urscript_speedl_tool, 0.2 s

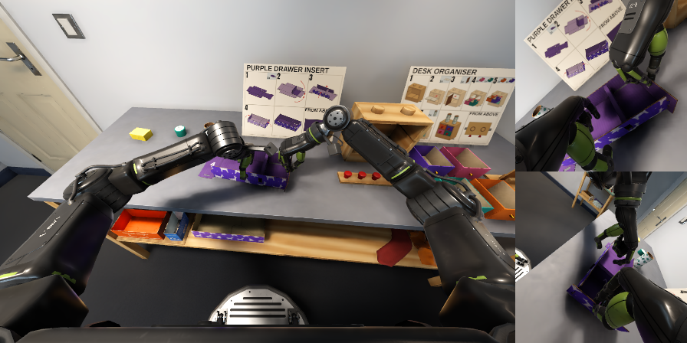R 105 440 409, -3 100 -1, -99 -2 12, 0, tips 16 34 123, 21 45 124, 3 44 122, -13 47 122, -28 49 109. L -32 434 398, 1 100 -4, -22 -3 -97, 34, tips 16 -13 113, 15 -80 116, 6 -44 67, -10 -41 60, -22 -40 54. Base. Head 0 48. Camera 499, 0 74 67, 100 0 0

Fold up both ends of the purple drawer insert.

speedl(in_tool([0.003, 0.004, -0.001, 0.00, 0.00, 0.02]), a=5) # right
rq_move(255) # right
set_thumb([0.000, 0.000, 0.000]) # right
set_index([0.000, 0.000, 0.000]) # right
set_middle([0.000, 0.000, 0.000]) # right
set_ring([0.000, 0.000, 0.000]) # right
set_little([0.000, 0.000, 0.000]) # right
speedl(in_tool([-0.153, -0.021, -0.042, 0.44, 0.11, 0.51]), a=5) # left
rq_move(124) # left
set_thumb([0.011, 0.019, 0.024]) # left
set_index([0.001, -0.014, 0.017]) # left
set_middle([0.000, 0.002, 0.015]) # left
set_ring([0.000, 0.010, 0.014]) # left
set_little([0.004, 0.005, 0.022]) # left
set_base([0.000, 0.000, 0.00])
set_head([0.00, 0.00])
